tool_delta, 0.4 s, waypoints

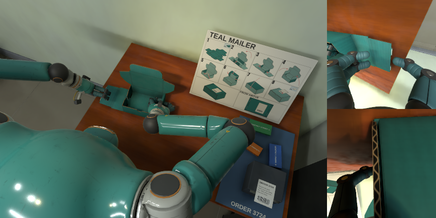R -14 878 496, 15 64 75, -97 -6 24, 4, tips 0 -12 130, 12 10 129, -12 9 130. L -289 855 516, 47 88 9, -83 41 38, 46, tips 0 32 131, 12 -31 131, -12 -31 131. Base. Camera 1644, -1 89 46, 100 1 0

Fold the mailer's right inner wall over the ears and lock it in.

R506497506496494506496t500515489i500491495m500488493 L509506512499499497490t500494500i500509497m500508497
